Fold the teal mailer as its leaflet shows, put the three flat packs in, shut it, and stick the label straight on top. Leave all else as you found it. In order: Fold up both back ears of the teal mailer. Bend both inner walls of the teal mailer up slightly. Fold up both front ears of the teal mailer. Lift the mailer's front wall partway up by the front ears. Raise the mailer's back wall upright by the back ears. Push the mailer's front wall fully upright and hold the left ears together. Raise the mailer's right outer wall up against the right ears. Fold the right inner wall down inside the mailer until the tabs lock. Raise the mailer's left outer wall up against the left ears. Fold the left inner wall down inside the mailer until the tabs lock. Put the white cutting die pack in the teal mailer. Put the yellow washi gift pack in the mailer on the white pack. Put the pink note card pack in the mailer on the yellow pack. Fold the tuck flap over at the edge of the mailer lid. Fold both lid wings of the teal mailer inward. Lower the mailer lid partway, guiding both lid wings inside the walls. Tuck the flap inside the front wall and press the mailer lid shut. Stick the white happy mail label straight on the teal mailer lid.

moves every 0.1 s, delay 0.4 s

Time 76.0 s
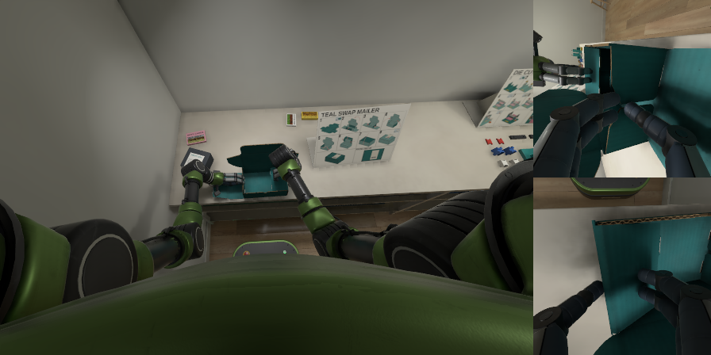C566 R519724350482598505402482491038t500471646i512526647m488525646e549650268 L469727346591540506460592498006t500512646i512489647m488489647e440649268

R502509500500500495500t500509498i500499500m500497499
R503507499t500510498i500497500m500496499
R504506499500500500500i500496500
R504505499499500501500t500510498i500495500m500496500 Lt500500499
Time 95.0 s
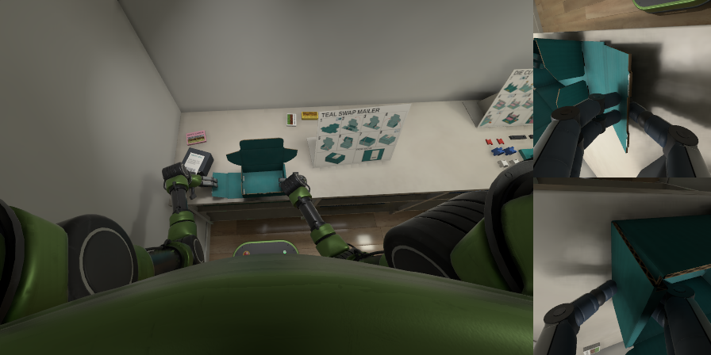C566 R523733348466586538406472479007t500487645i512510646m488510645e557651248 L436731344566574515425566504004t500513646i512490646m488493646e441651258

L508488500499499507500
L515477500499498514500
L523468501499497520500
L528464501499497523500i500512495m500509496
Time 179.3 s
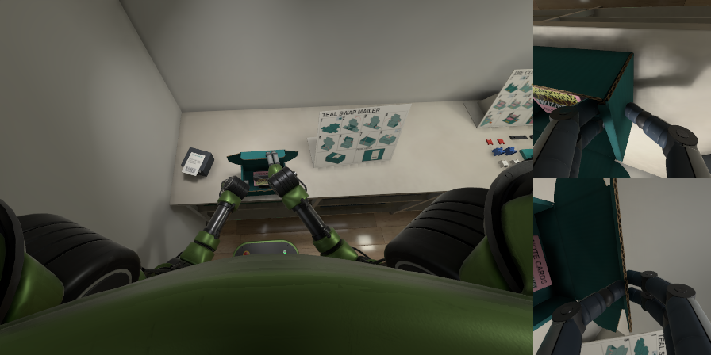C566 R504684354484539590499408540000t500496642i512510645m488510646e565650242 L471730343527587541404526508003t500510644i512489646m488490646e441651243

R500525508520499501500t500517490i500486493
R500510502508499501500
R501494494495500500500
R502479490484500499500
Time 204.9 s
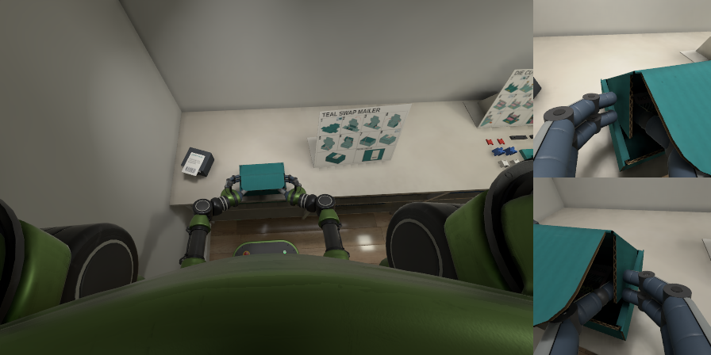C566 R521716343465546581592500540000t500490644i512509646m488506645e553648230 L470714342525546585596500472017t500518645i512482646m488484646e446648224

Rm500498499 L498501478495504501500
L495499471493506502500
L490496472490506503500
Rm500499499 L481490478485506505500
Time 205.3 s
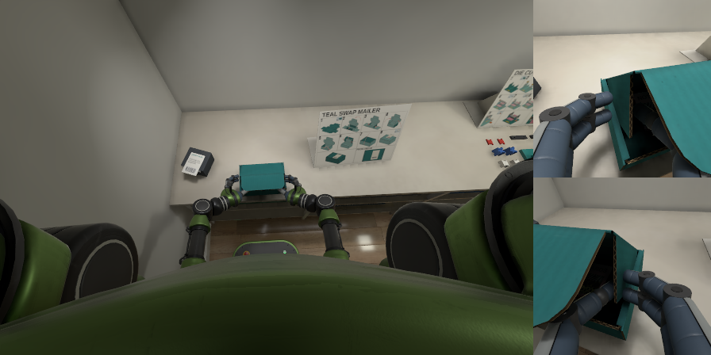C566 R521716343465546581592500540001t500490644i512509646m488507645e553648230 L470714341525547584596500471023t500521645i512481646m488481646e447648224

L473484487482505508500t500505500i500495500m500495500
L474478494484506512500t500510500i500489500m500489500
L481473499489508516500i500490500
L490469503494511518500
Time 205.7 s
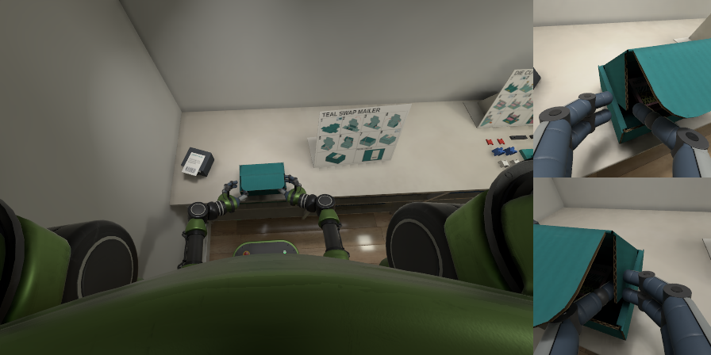C566 R521716343465546581592500540001t500490645i512509646m488506645e553648230 L469714334529554579594500466023t500521645i512481646m488481646e449646220

L498467505497514519500
L505467507499515520500
L510468507500515520500
L515471507500515520500
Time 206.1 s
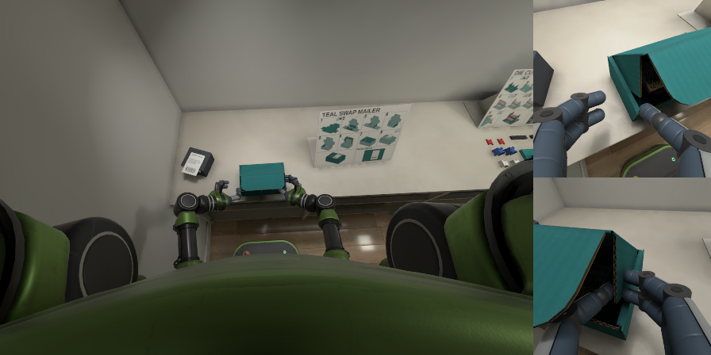C566 R521716343465546581592500540001t500490644i512509647m488507645e553648230 L461706331525571566590508457042t500530645i512471647m488471646e451646220

L520473507500515520500
L525476508500516520500
L529480508500516520500
L531484507500516520500
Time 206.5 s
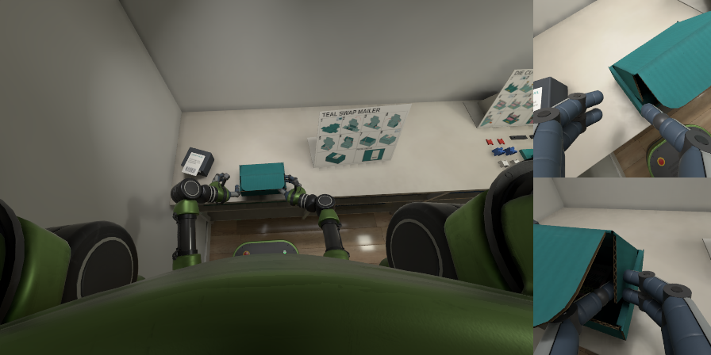C566 R521716343465546581592500540001t500490644i512509647m488507645e553648230 L463697333521576562579524444044t500531645i512470647m488470646e448647222

L533489506500516520500
L535495504500516520500
L537501504500516520500
L538506503500515520500
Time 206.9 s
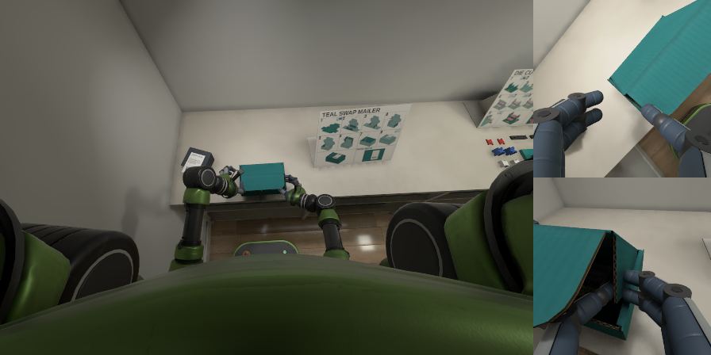C566 R521716343465546581592500540001t500490644i512509647m488507645e553648230 L470690335514580559561540432044t500531645i512470647m488470646e442649229

L538509503500515520500
L537511502500516519500
Rm500500501 L535512502499515518500
L526515501497512513500
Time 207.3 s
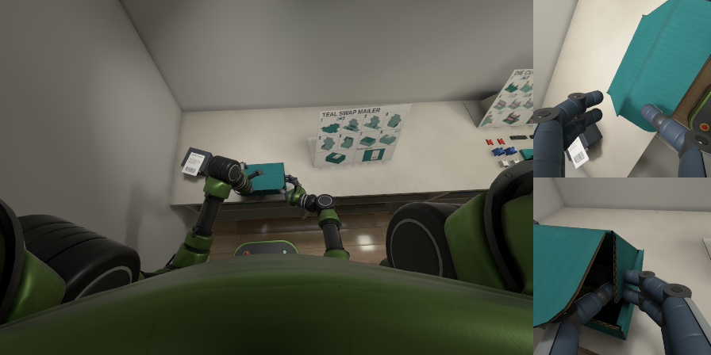C566 R521716343465546581592500540001t500490644i512509647m488507645e553648230 L483689337504582557534553422044t500531645i512470647m488470646e441651241

L517519500493507507500
L508522499491503503500
L503522499490501500500
L501516500
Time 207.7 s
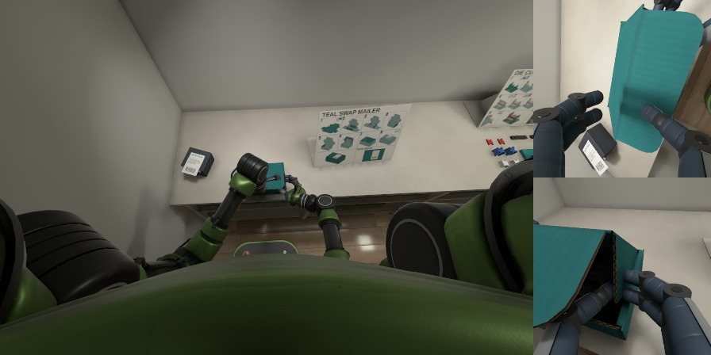C566 R521716343465546581592500540001t500490645i512509647m488507646e553648230 L494693338497582557510557418044t500531645i512470647m488470646e445651251

Lt500501501
Rt500504498m500498499 L499506500498500500500t500504502
hold
Lt500507502
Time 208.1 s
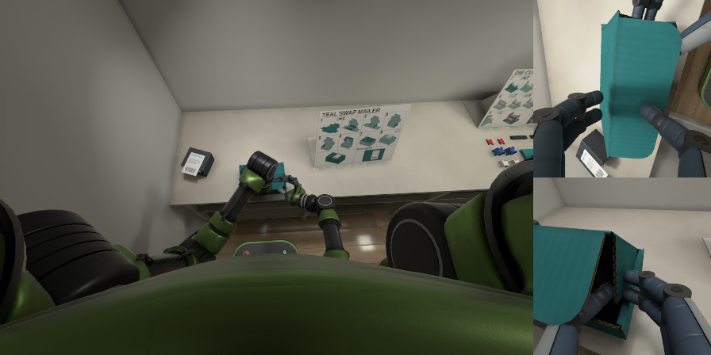C566 R521717343465546581592500540001t500490644i512509647m488507646e553648230 L496699338496587548506549413041t500528644i512470647m488470646e448651255

Lt500508502
Lt500509502
R499498500
R499497500 Lt500510503
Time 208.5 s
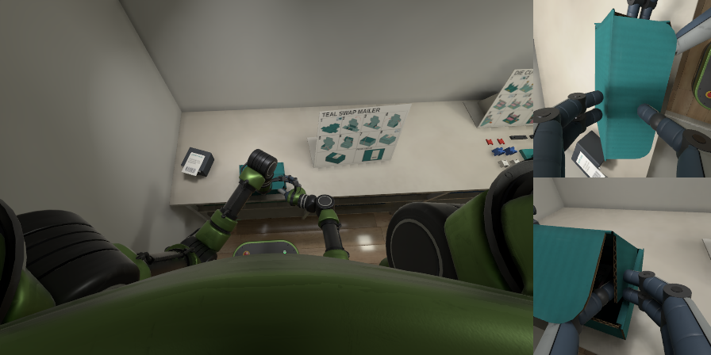C566 R521717343465546582592499540001t500490644i512509647m488507646e553648230 L496700338496589546506546412039t500527644i512470647m488470646e449651256

Lt500511503
R499497500
L499504500t500510502
hold
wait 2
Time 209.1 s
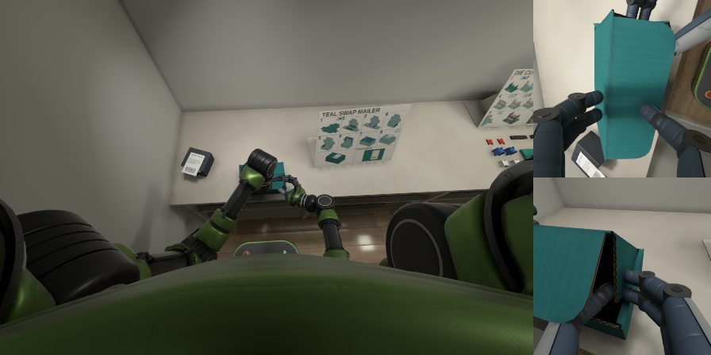C566 R521717344465545582592499540001t500490644i512509647m488507646e553648230 L496700338496589546506546411044t500531646i512470647m488470646e449651257

Lt500504500
Rt500502499i500498499m500499500 Lt500502500
Rt500500501i500499500m500500501 Lt500501500
Rt500498500i500502500m500502500 Lt500499500
Rt500497500i500503500m500503500 Lt500499500
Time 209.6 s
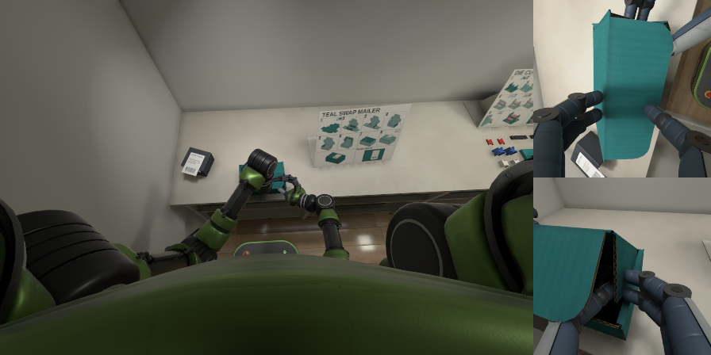C566 R521716344465545582592499540001t500490644i512509647m488507646e553648230 L496700337496589546506546411048t500535647i512470647m488470646e449651256

Rt500496499i500504499m500504499 Lt500498500
Rt500491500i500509500m500510500 Lt500498499i500502500m500502500
Rt500489500m500510500 Lt500494498i500505499m500504499
Rt500489501m500508501
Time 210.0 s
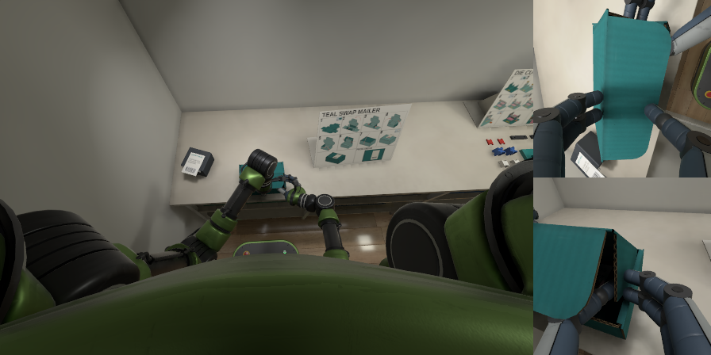C566 R521716344465546582592499540004t500488645i512511647m488508646e553648230 L496700338496589546506546411048t500535646i512470647m488470646e449651256

Rt500491501 Lt500495499
Lt500497500m500504500
R501498494499498499500m500501500 Li500505499m500504500
R504496485496495498500t500499500m500501500 Lt500497500
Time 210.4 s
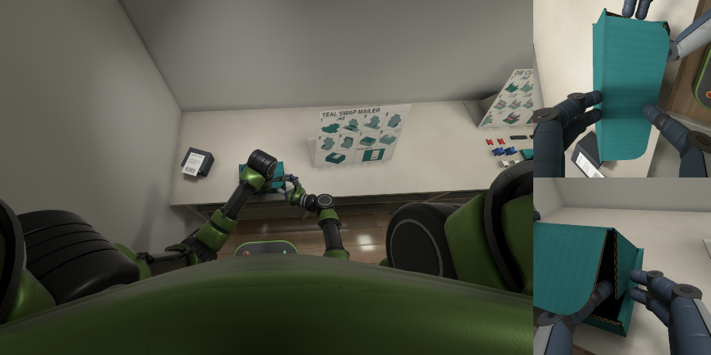C566 R521716343464546581592500540021t500480645i512518647m488517646e553648230 L496700338496588546506547412044t500532645i512470646m488470646e449651256

R510492479492492496500t500501500 Lt500498500i500505500
R517488479488492494500t500502500 Lt500499500i500503500
R525485486485494492500t500492500i500511500m500511500 Lt500501501i500502500m500501500
R531485495482496491500t500483500i500520500m500520500 Lt500502501i500501500
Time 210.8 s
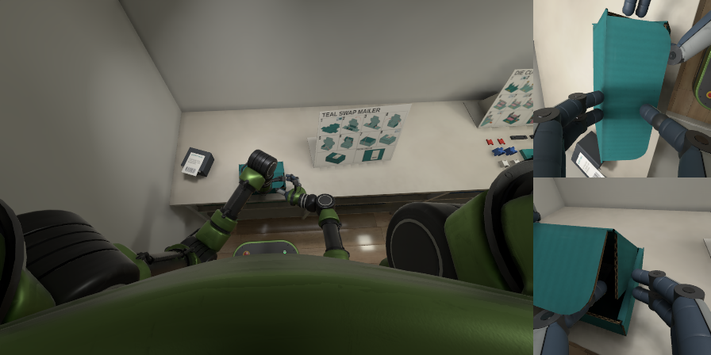C566 R521716342463548580591500542030t500473646i512520647m488519646e553648229 L496700338496588547506547412040t500529644i512472646m488472646e449651256

R533489510480499491500t500486500
R533497529480502493500m500512500 Lt500501500i500502500m500501500
R531505546480505496500
R527510557480507497500
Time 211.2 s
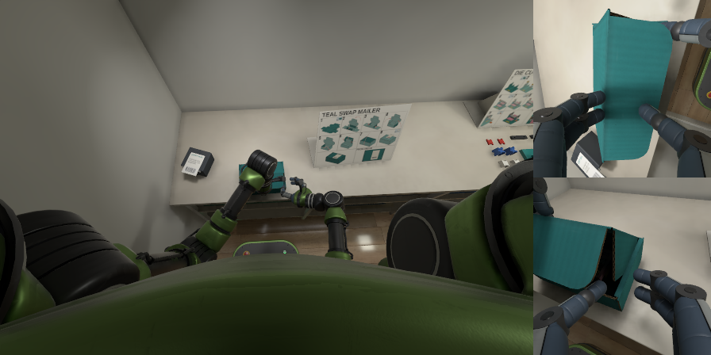C566 R526713337461559571587500549037t500470646i512524647m488524647e550647227 L496701338496588547506547412038t500528645i512473646m488473646e449651256

R520511563480508498500 Li500501500
R510510566479509498500
R494507563479509498500
R475504557478509498500
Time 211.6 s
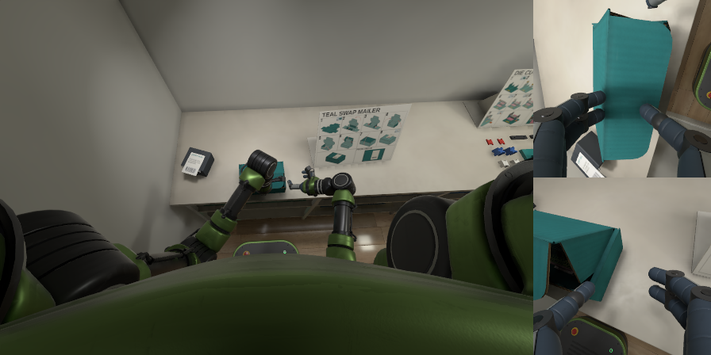C566 R538713348467577554589506545063t500459646i512539647m488539647e552651244 L496701338496588547506547412039t500529645i512473646m488473646e449651256

R456503547480509498500
R443503536481508497500
R435506522486507496500
R431509508491505494500
